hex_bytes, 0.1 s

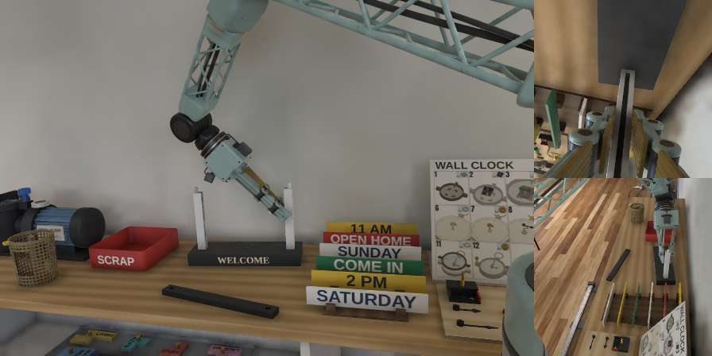R 20 324 1139, 67 73 -9, 13 0 99, 21. Camera 463, -1 20 98, 100 5 0

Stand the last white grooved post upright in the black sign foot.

810800812800800800FF8
